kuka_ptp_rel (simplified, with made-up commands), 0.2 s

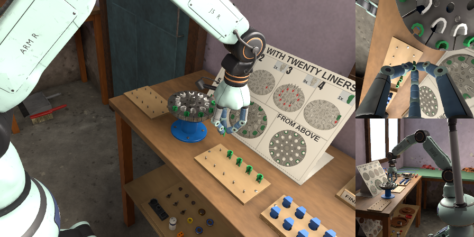R joints 14 26 90 3 53 -15, 503 -124 97, 1 0 -100, 100 0 1, 7, tips 0 -12 146, 10 6 146, -9 5 146. Torso joints 200. Base. Camera 16 -510 568, 50 62 -60, 81 -59 7

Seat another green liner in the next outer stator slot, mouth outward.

PTP_REL {A1 -1.25, A2 -4.70, A3 -0.34, A4 -0.48, A5 4.81, A6 9.70}
GRIP(0.0)
SET_thumb({thumb_x 0.0, thumb_y 1.0, thumb_z 0.1})
SET_index({index_x -0.1, index_y -1.7, index_z 0.0})
SET_middle({middle_x 0.7, middle_y -1.9, middle_z -0.1})
